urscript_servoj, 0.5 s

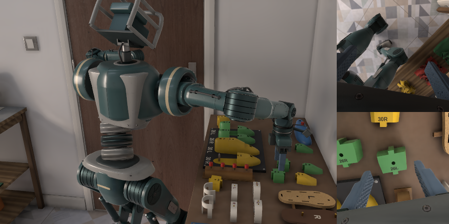R joints 75 123 -95 114 -89 71 -124, 177 -564 74, 0 1 -100, -91 -41 0, 67. L joints 96 41 -78 142 105 -96 147, 250 120 202, 0 -1 -100, 70 -71 1, 110. Torso joints 349. Base. Camera -965 -794 716, 79 49 -36, 51 -86 -4
servoj([1.3058, 2.1514, -1.6584, 1.9937, -1.5558, 1.2319, -2.1558]) # right
rq_move(100) # right
servoj([1.6715, 0.7104, -1.3636, 2.4818, 1.8287, -1.6708, 2.5743]) # left
rq_move(0) # left
set_torso([0.349])
set_base([0.000, 0.000, 0.0000])

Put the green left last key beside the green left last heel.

servoj([1.3089, 2.0845, -1.8104, 1.9532, -1.6230, 1.0978, -2.1144]) # right
servoj([1.6734, 0.7105, -1.3616, 2.4808, 1.8321, -1.6717, 2.5739]) # left
set_torso([0.348])
set_base([0.000, 0.000, 0.0002])
